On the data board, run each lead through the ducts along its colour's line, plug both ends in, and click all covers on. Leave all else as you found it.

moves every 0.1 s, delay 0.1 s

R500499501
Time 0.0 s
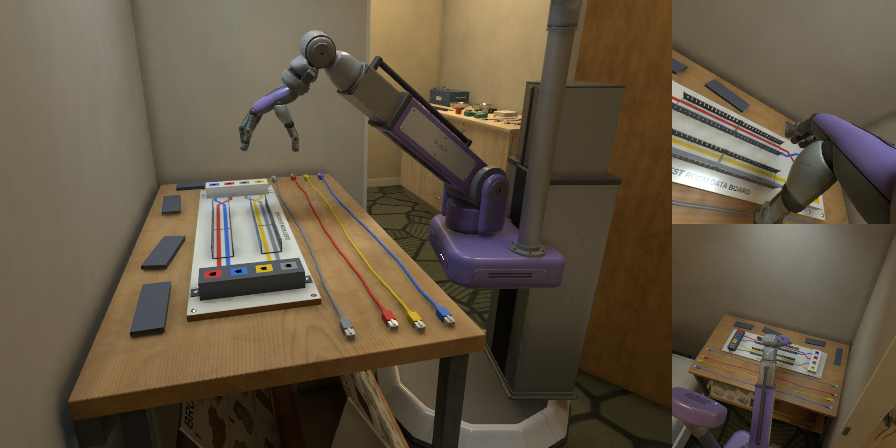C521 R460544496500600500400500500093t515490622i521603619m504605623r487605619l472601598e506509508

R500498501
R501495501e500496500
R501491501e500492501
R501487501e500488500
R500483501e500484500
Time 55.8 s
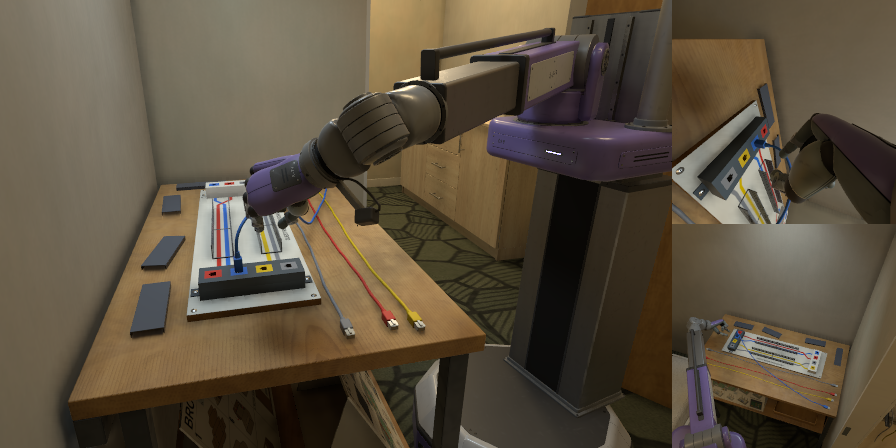C521 R475554403483569571404502474004t514531622i515566623m507535582r491530572l482531564e524515397

R533469529508502504500l500501506
R523476542505502502500r500500502l500501502
R513484550503502501500l500501502
R504491555500502500500r500500501
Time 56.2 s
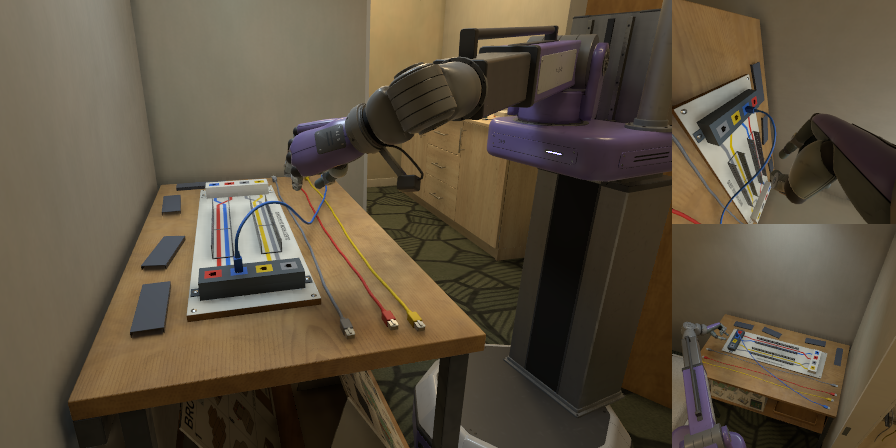C521 R487543416481561577403501476005t514530622i515565623m507536586r492532577l482532569e538508405

R498495557498502499500r500500501
R495498558497502499500
R495498557497502499500
R495498556497502499500
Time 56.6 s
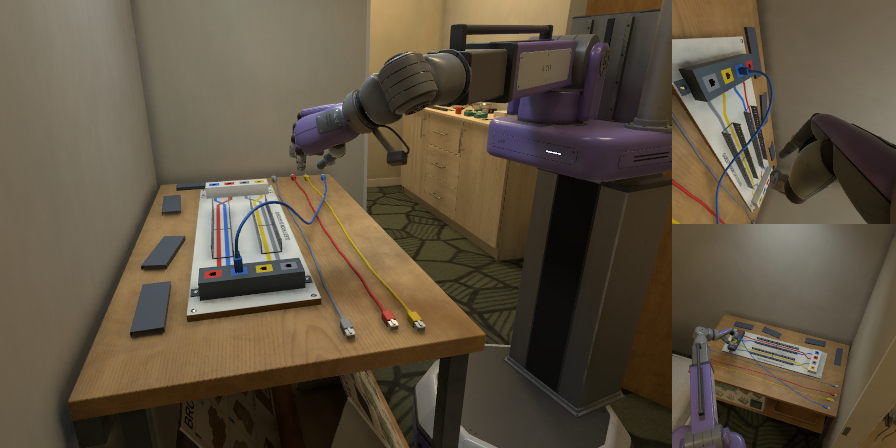C521 R486541439484563576402501478005t514530622i515565623m507536587r492532578l482532570e539506426

R495498556497502499500
R496499557497502499500
R496500557498501499500
R495501557498501499500
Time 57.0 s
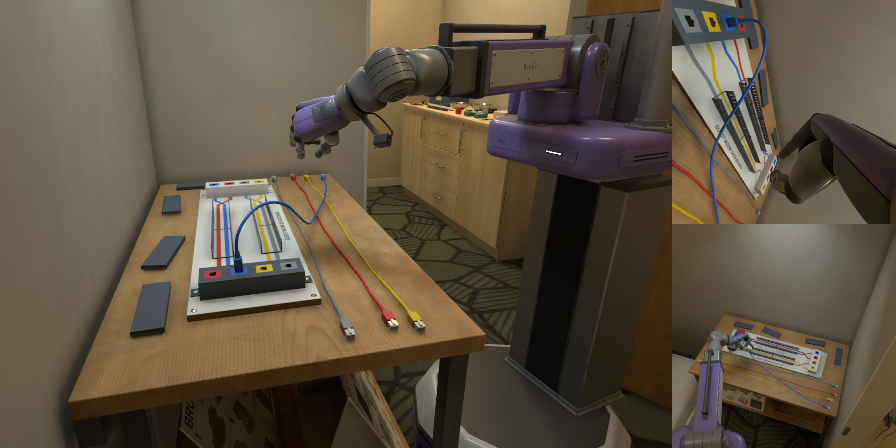C521 R484541463487567573402502481005t514530622i515565623m507536587r492532578l482532570e538504447

R494502555498502499500
R487503554
R481504553499502500500
R478506552
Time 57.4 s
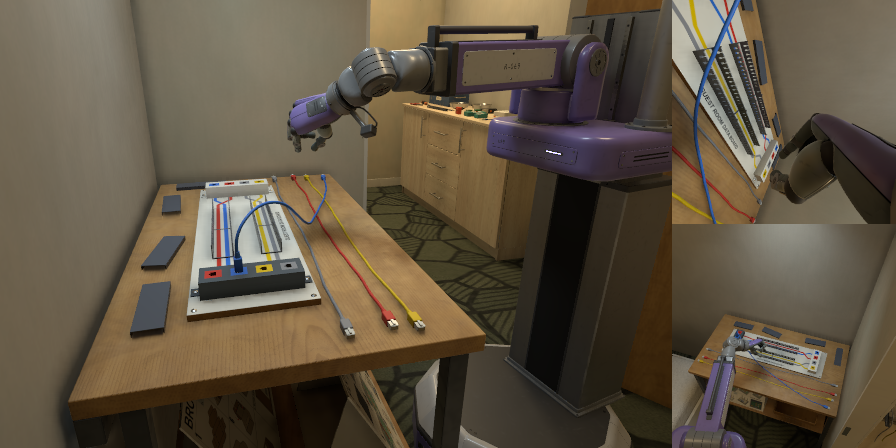C521 R480543485489569572402503482005t514530622i515565623m507536587r492532578l482532570e536504466

R480507552500502501500
R483508552
R485509553501501501500
R487509554502501501500
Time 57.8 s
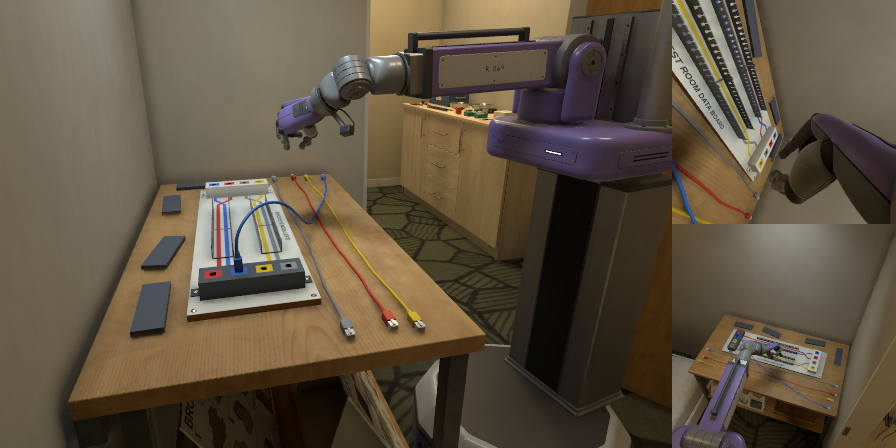C521 R472546506491569571401502485005t514530622i515565623m507536587r492532578l482532570e529506483

R489509554502501501500
R492509555502501501500
R495509555501501501500
R497509554501501501500
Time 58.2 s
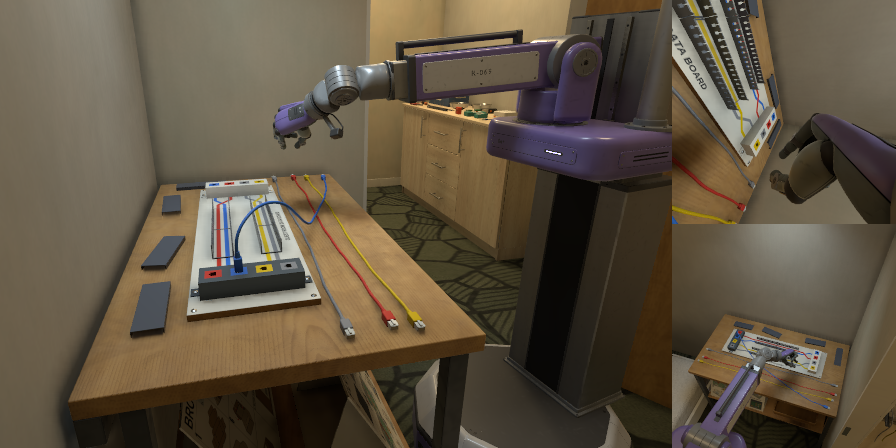C521 R468550529491568573401501487005t514530622i515565623m507536587r492532578l482532570e525510500

R499509554501501501500
R502510555501501501500
R505511556502501501500
R508512555
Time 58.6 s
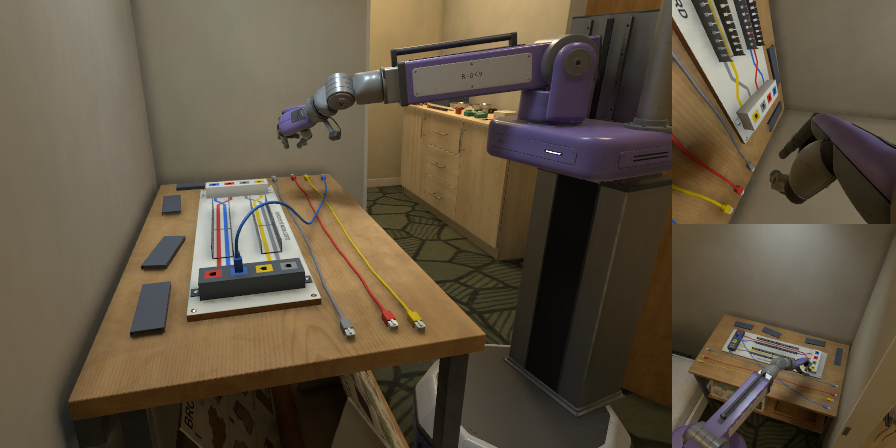C521 R468554552491567574401501488005t514530622i515565623m507536587r492532578l482532570e524513517

R510512552501501500500
R513516551
R514519548
R515519541
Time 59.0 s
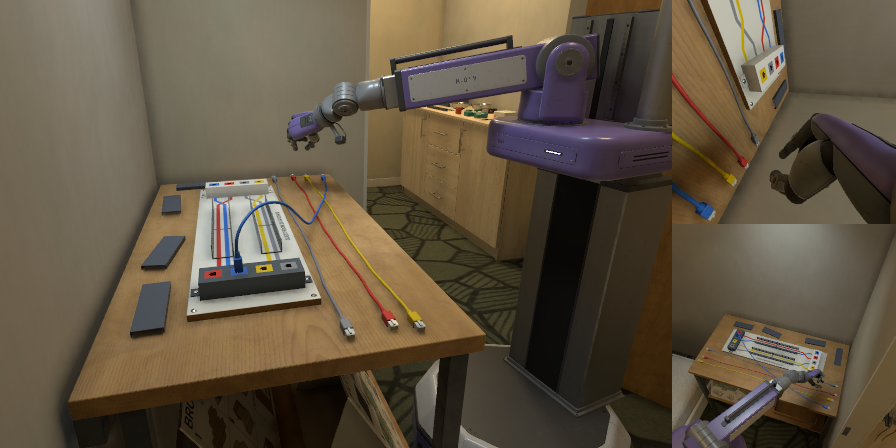C521 R472560574492566575401501489005t514530622i515565623m507536587r492532578l482532570e527519534

R513517532
R508512521
R503507512
hold
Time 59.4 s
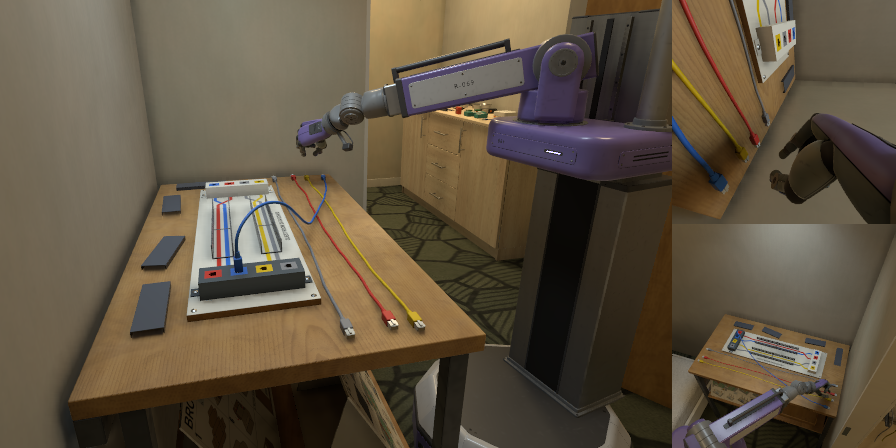C521 R477567586492566575401501489005t514530622i515565623m507536587r492532578l482532570e531524545

hold
hold
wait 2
R500500499
hold
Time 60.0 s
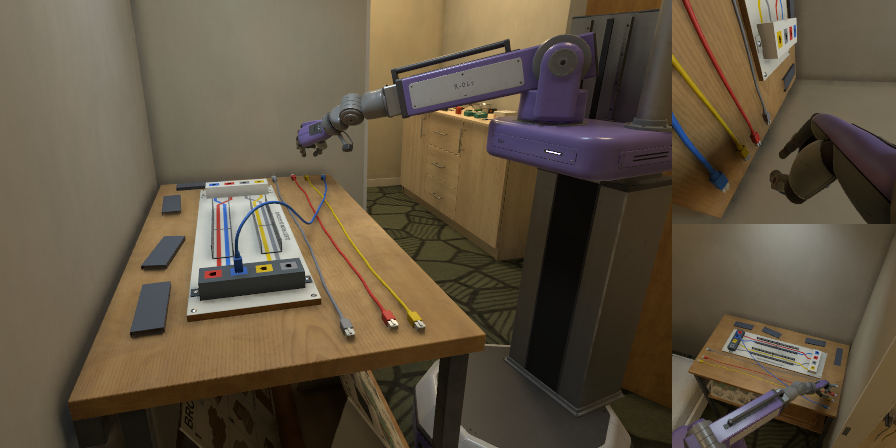C521 R477567586492566575401501489005t514530622i515565623m507536587r492532578l482532570e531525546

hold
R501499499
hold
R500499500
R498500501 B499502500
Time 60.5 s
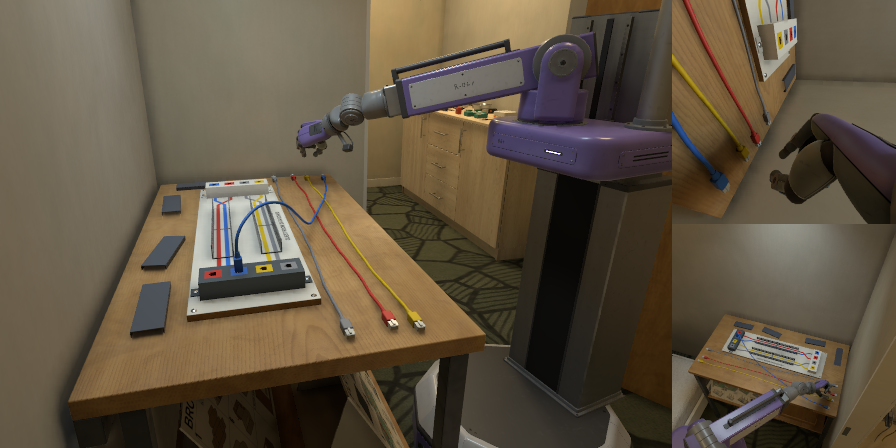C521 R477567586492566575401501489005t514530622i515565623m507536587r492532578l482532570e531525546

R495500503 B497504500
R493499504 B495507500
R491499506 B493509500
R490499506 B492510500
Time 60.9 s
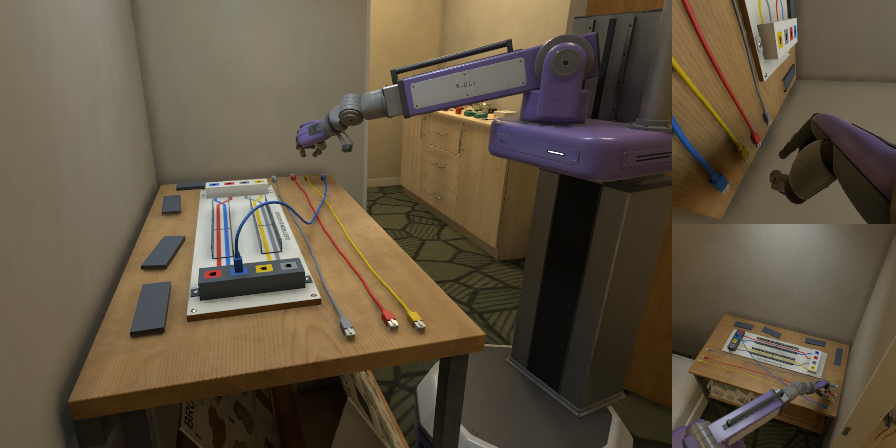C521 R476567586492566575401501489005t514530622i515565623m507536587r492532578l482532570e530525546

R490499505 B493510500
R492499505 B494508500
R494500503 B496506500
hold
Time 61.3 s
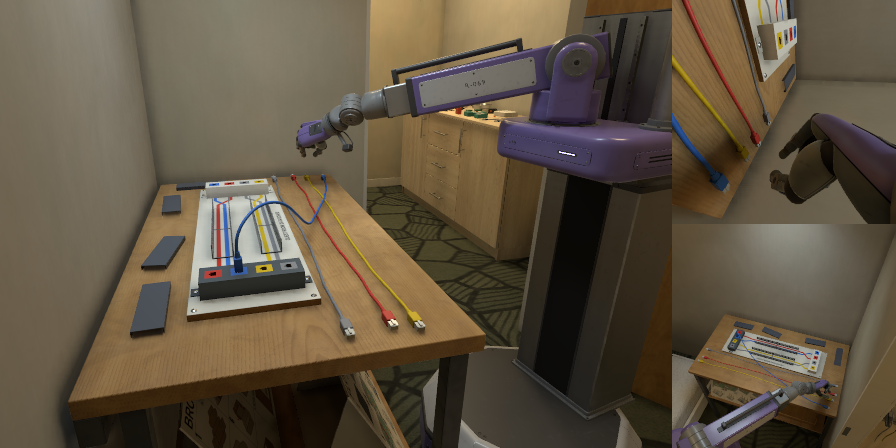C521 R477567586492566575401501489005t514530622i515565623m507536587r492532578l482532570e531525546

hold
hold
hold
hold
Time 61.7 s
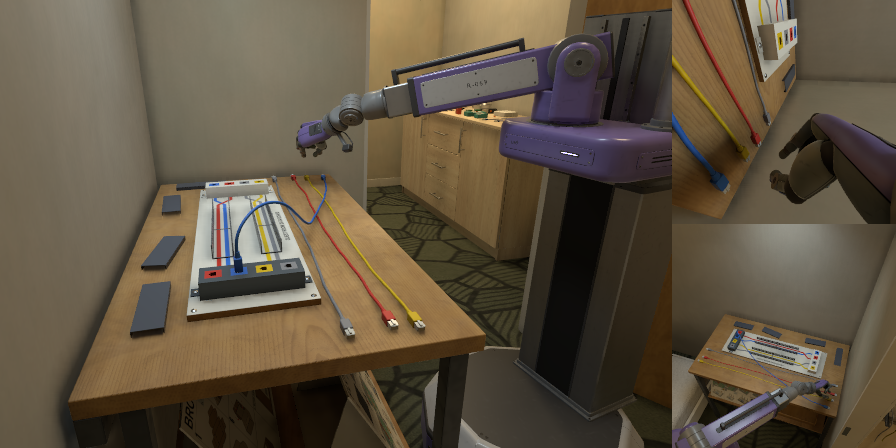C521 R477567586492566575401501489005t514530622i515565623m507536587r492532578l482532570e531525546

R506505501t501498500i500502500
R512511503t501497500i500503500
R519517505
R522520506500500501500t500498500
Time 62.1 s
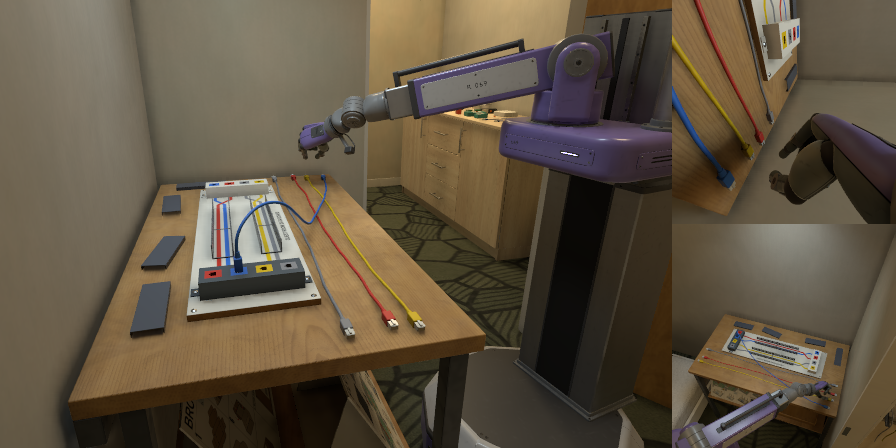C521 R479569586492566575401501489007t515529622i515566623m507536587r492532578l482532570e533527546

R518517505
R511511503
R505505501
hold
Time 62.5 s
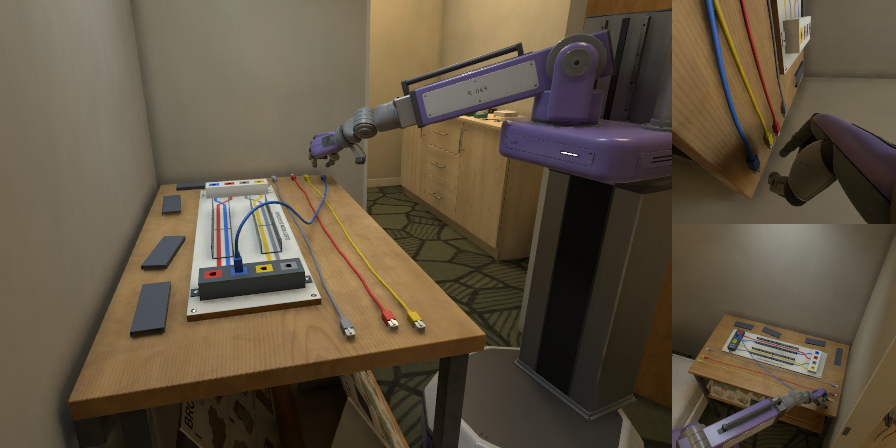C521 R486576588491566575401500489010t515527622i515568623m507536587r492532578l482532570e539533547

hold
hold
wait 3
R501505500500499500500
R502511500501498500500
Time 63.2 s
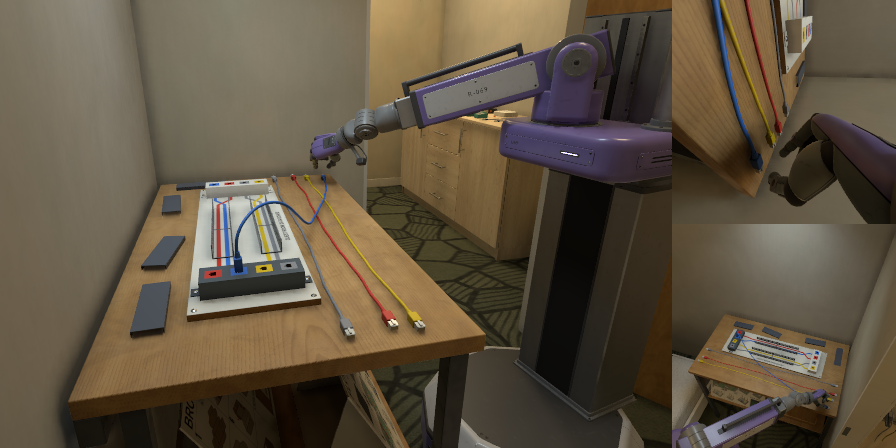C521 R486577588492566575401500489010t515527622i515568623m507536587r492532578l482532570e540533547

R502515501501498500500
R502515500
R501513500
R501509500500499500500
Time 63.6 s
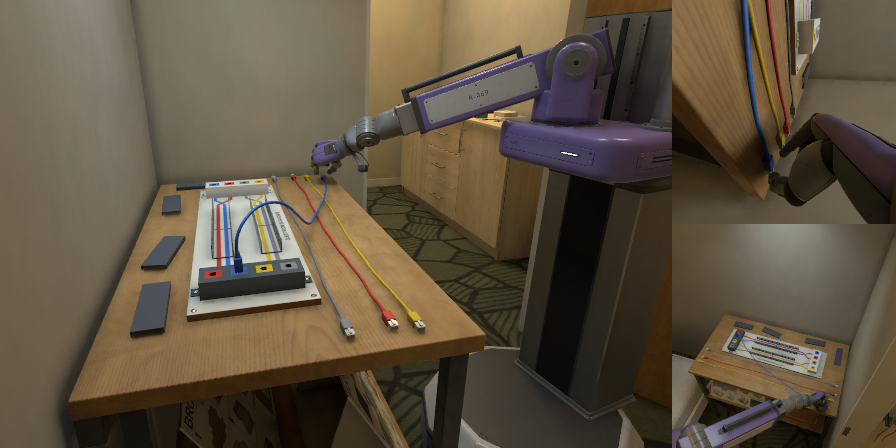C521 R487582589490565575401500487010t515527622i515568623m507536587r492532578l482532570e540538548

R501505500
hold
hold
Rt500501501i500497500
Rt500505500i501494499
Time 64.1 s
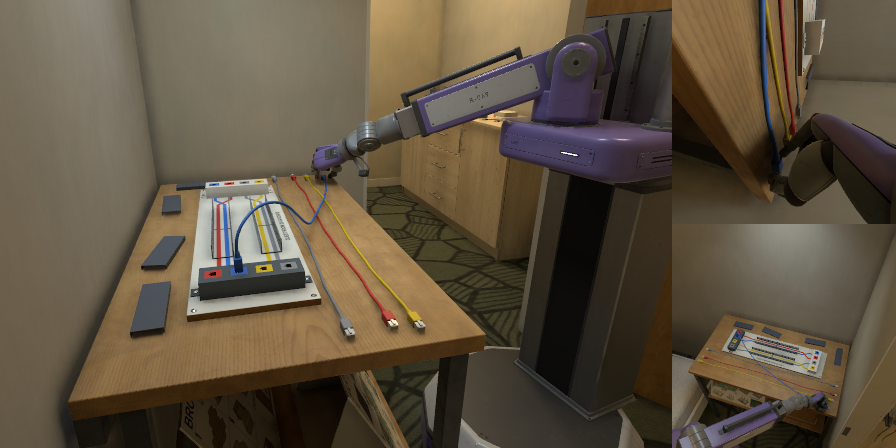C521 R487585589489565575401500486010t515527622i515568623m507536587r492532578l482532570e541540548

Rt500505500
Rt500505500
Rt500504500i500501500
Rt500504500i499503501
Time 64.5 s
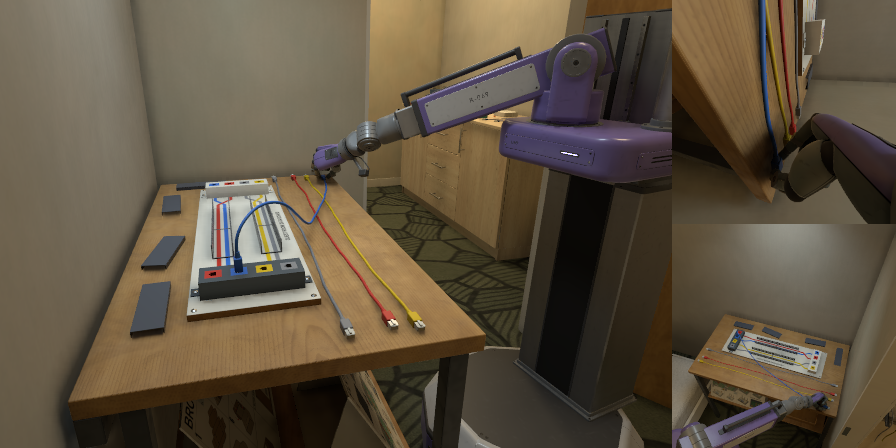C521 R487585589489565575401500486002t515532622i516562622m507536587r492532578l482532570e541540548

Rt500504500
Rt500504500
Rt500504500i500498500
Rt500505500i501496499
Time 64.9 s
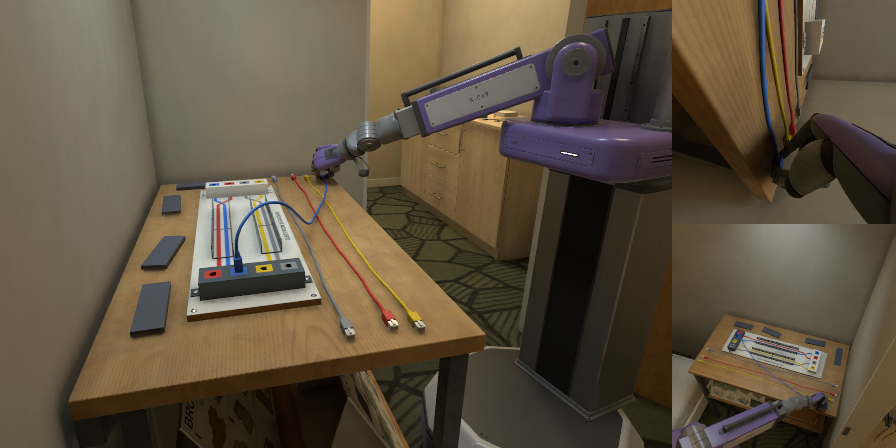C521 R487585589489565575401500486000t515537622i515565623m507536587r492532578l482532570e541540548

Rt500502500i501495499
Rt500504498
Rt501512495i501489498m500498497r500499497l501499498
Rt502519491i502482495m500498496r500499496l502499496
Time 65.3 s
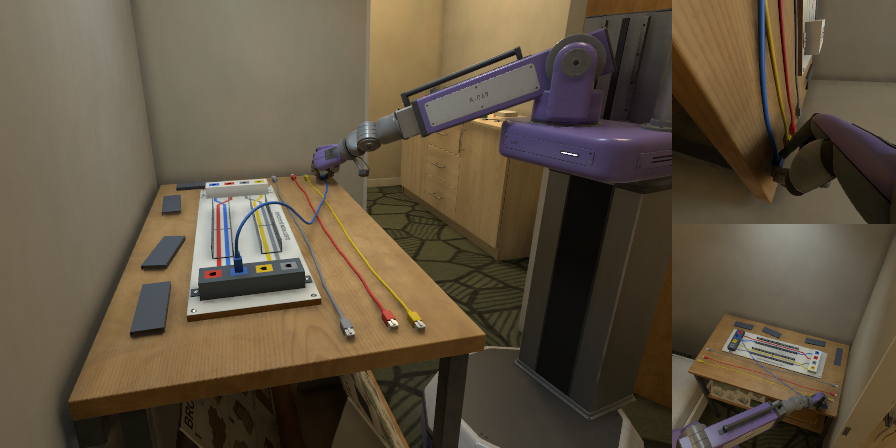C521 R487585589489565575401500486000t515537622i516563622m507537587r492532578l482532570e541540548

Rt502519491i503481494m500498496r500499496
Ri503480494m500498496r500499496l502500496
Rm500498496r500499496l501499496
Rm500498496r500499496
Rm500499496r500499496l501499496
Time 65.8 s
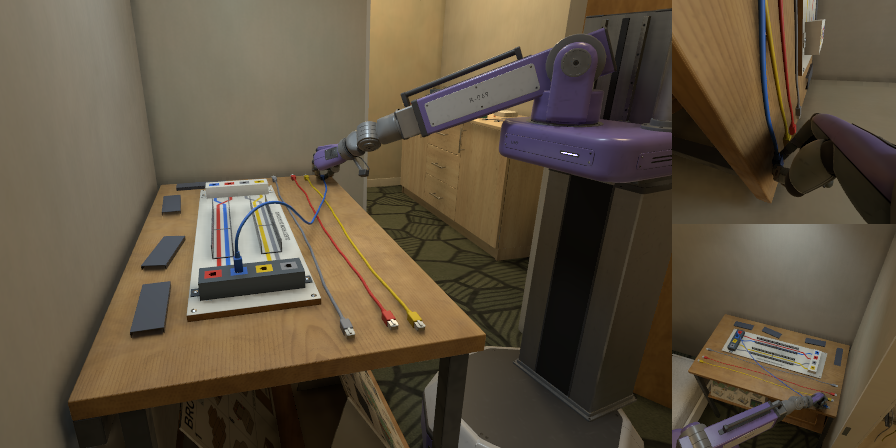C521 R487585589489565575401500486000t515539621i516562622m507534582r492530572l483531564e541540548

R499498500m500499496r500499496l501500496
R497493499500500498500m500499496r500499496
R494485499500500497500m500499496r500499496l500500497
R488473499501499495500m500499496r500499496
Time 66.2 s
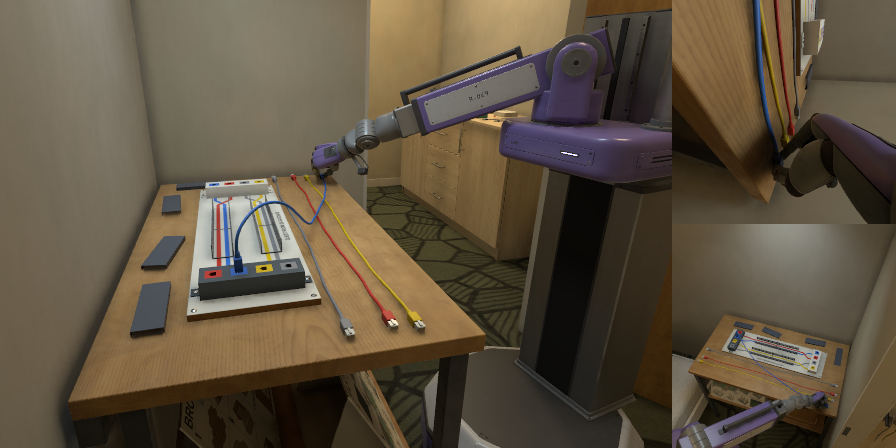C521 R486583589491565575401502486000t515539621i516562622m507533578r492529568l484530559e540539548

R483462498501498494500m500499496r500500496l500501498
R480454497502498493500m500499496
R479451497502498492500
R479451498502498492500m500500497r499500498
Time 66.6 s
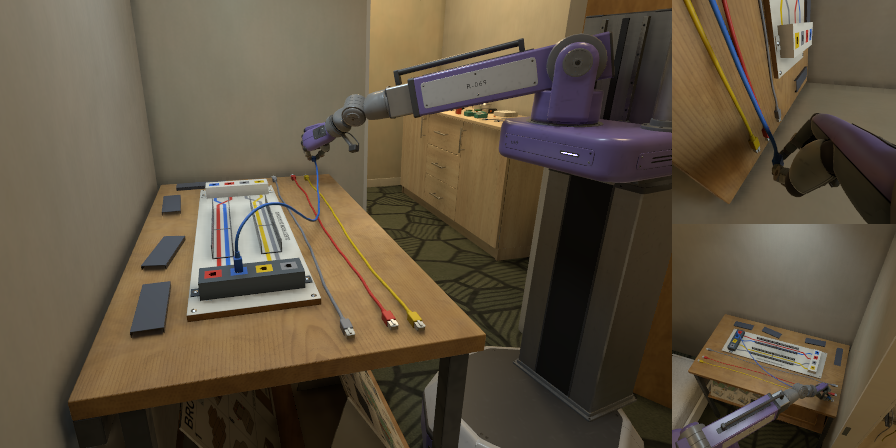C521 R479567588495565576402511484000t515539621i516562622m507532573r492529565l483531557e532526548

R478450498501498492500
R478450498502498492500
R479451498502498492500
R479451497502498492500
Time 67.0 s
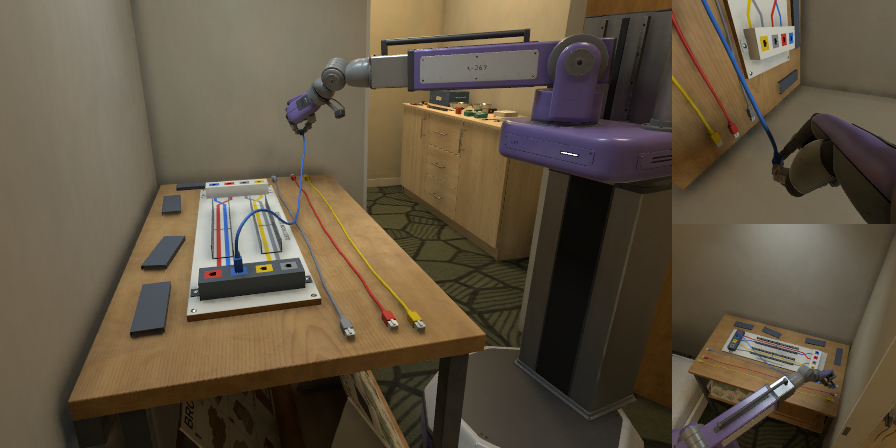C521 R470547587500563577405523481000t515539621i516562622m507532571r492529564l483531556e521507548

R479451497502498492500
R479451498502498492500
R479452498502498492500
R481458498502499493500
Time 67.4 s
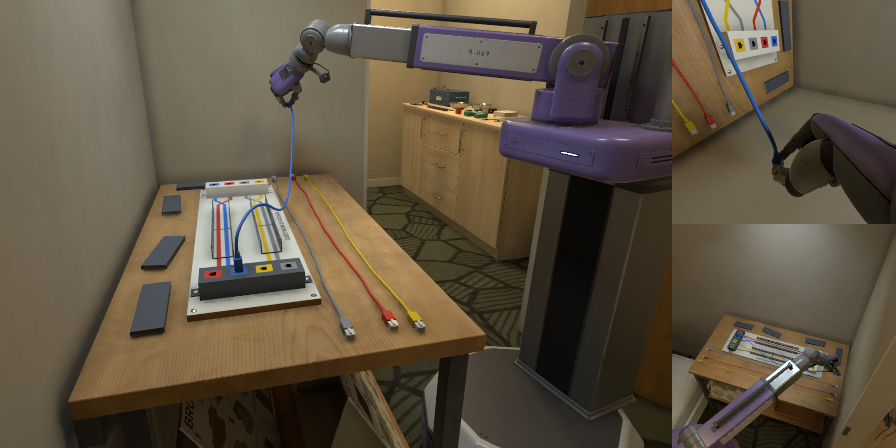C521 R461526586505561579409535479000t515539621i516562622m507532571r492529564l483531556e508488547

R485465498501499494500
R491476499501499496500
R495485500
R498494500500500499500
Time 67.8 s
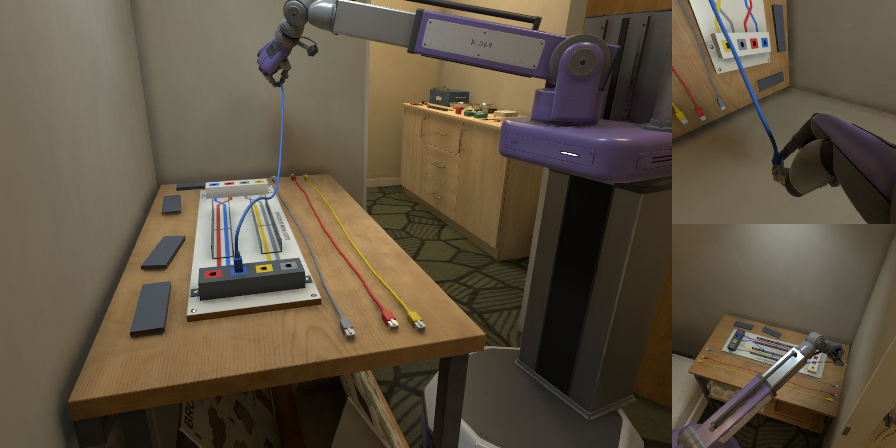C521 R456513585508559580412542478000t515539621i516562622m507532571r492529564l483531556e498475547

hold
hold
hold
hold
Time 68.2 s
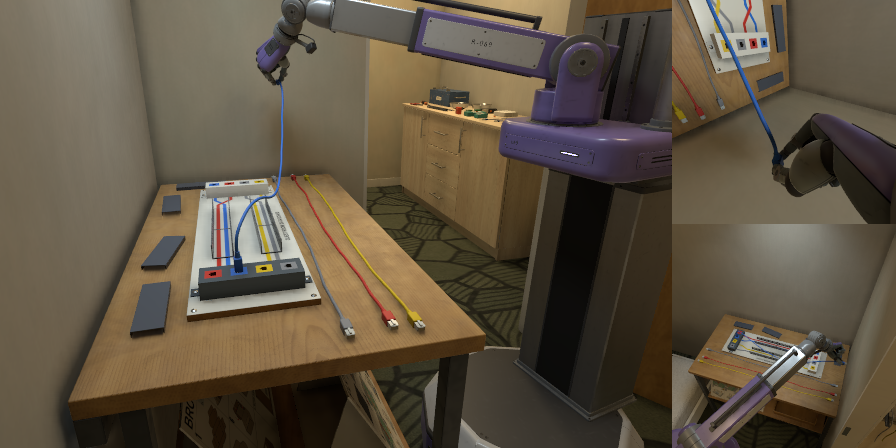C521 R455513585509560580412543478000t515539621i516562622m507532571r492529564l483531556e497473547

hold
R501499500
R503499500 B502500500
R505499501 B504499500
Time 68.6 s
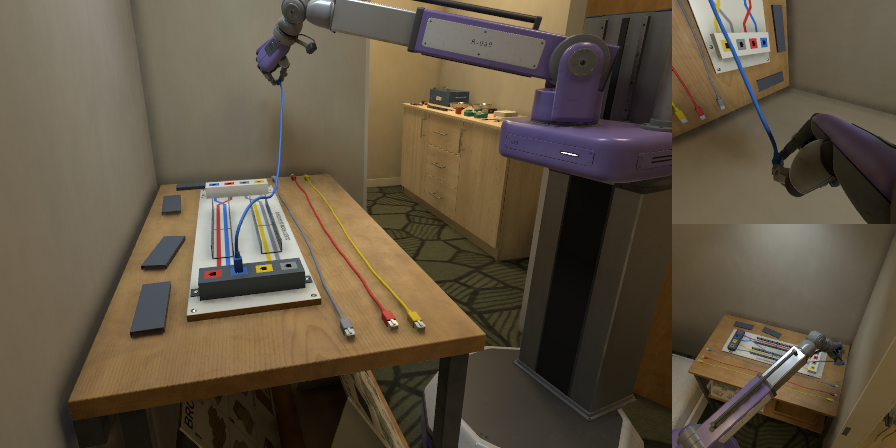C521 R455513585509559580412542478000t515539621i516562622m507532571r492529564l483531556e497473547

R506499502 B506499500
R508499502 B508499500
R510499502 B510499500
R512500503 B511498500
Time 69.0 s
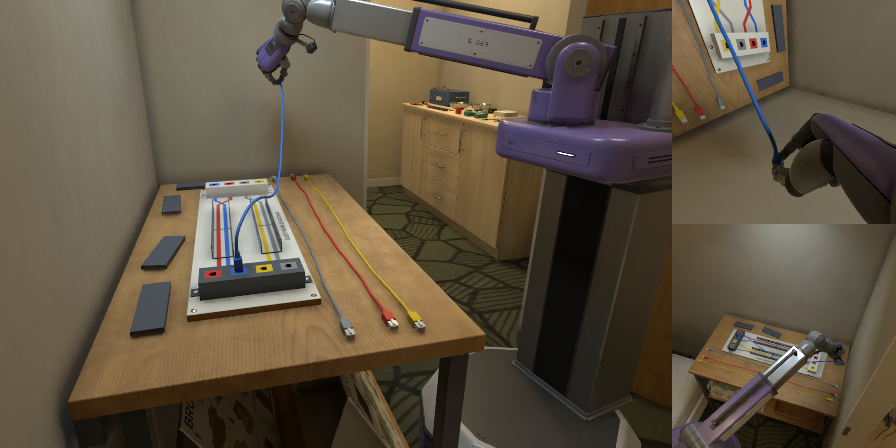C521 R456512585509560580412542478000t515539621i516562622m507532571r492529564l483531556e497473547

R513500504 B512498500
R514499504 B514498500
R515499504 B515498500
R516499504 B516498500
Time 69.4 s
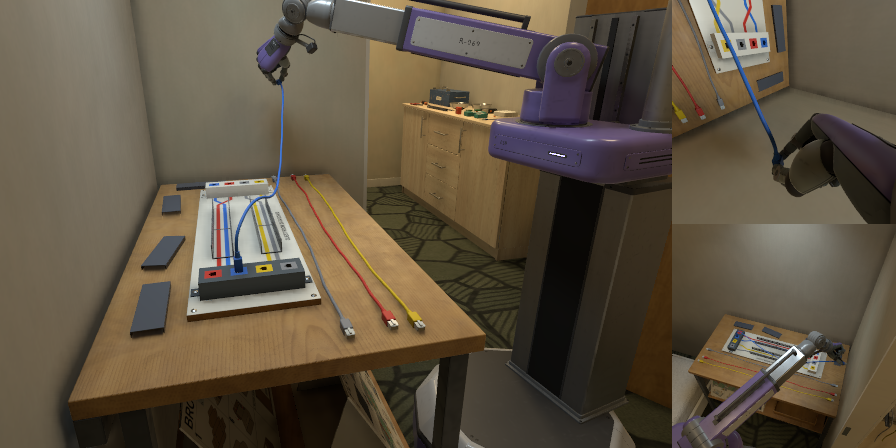C521 R456513585509560580412542478000t515539621i516562622m507532571r492529564l483531556e497474546

R517499504 B516497500
R517499504t503518492m500500499 B517497500
R516500505 B517497500
R515500504 B516498500
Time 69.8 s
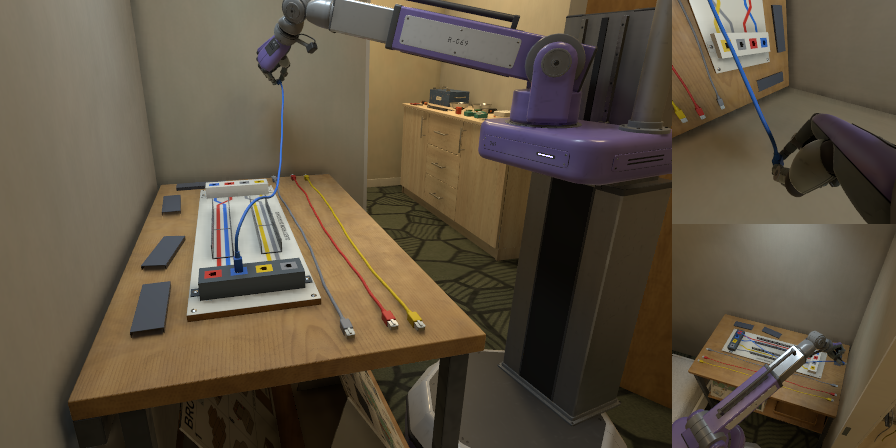C521 R455512585508560580412542478000t516539621i516562622m507532571r492529564l483531556e497474546

R516499504 B515498500
R516499504 B514498500
R514499504 B514498500
R512499503 B512498500
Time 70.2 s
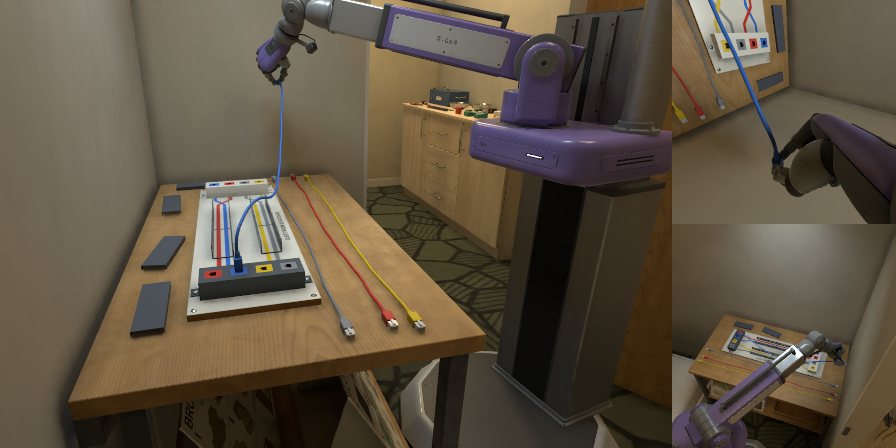C521 R455513585508560580412542478000t516539621i516562622m507532570r492529564l483531556e497474545

R511499503 B511498500
R510499502 B509499500
R508499502 B508499500
R505499501 B505499500
